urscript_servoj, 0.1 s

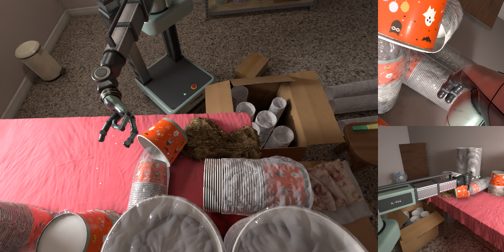R joints 51 89 117 117 -97 33 6, 655 -593 950, 57 -82 -8, 82 57 -3, 70, tips 15 3 124, 24 88 125, 6 89 125, -10 40 66. Torso joints 488. Camera 1032 -534 1450, -43 23 -87, 66 74 -13
servoj([0.8851, 1.5488, 0.117, 0.117, -1.6847, 0.5692, 0.1078])
rq_move(68)
set_thumb([0.015, 0.003, 0.124])
set_index([0.024, 0.088, 0.125])
set_middle([0.006, 0.089, 0.125])
set_ring([-0.010, 0.040, 0.066])
set_torso([0.488])

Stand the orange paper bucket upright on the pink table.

servoj([0.8949, 1.5808, 0.120, 0.120, -1.8895, 0.6123, 0.4392])
rq_move(118)
set_thumb([0.015, 0.014, 0.124])
set_index([0.024, 0.078, 0.125])
set_middle([0.006, 0.079, 0.125])
set_ring([-0.010, 0.041, 0.067])
